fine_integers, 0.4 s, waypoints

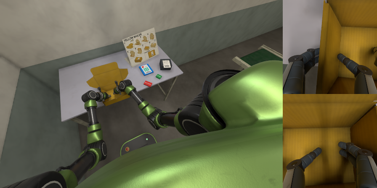R 623 -38 22, 44 -6 -89, 2 -100 8, 43, tips 0 -30 144, 12 30 146, -12 31 146. L 601 119 35, 38 8 -92, -3 -99 -10, 37, tips 0 28 144, 12 -26 146, -12 -27 146. Base. Camera 91 -28 821, 45 -21 -87, -42 -91 0
62347,-3807,2182,29882,607,6957,4296,0,-2965,14449,1151,2955,14637,-1152,3128,14590,60054,11852,3454,-29877,722,-5868,3712,0,2780,14439,1152,-2627,14579,-1151,-2657,14579,0,0,0

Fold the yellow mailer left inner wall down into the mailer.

61976,-3978,911,29873,616,6705,4395,0,-3092,14516,1151,2922,14655,-1151,2968,14664,60253,12554,2358,-29041,942,-5770,1694,0,2332,14440,1151,-2238,14578,-1152,-2182,14577,-16,7,1
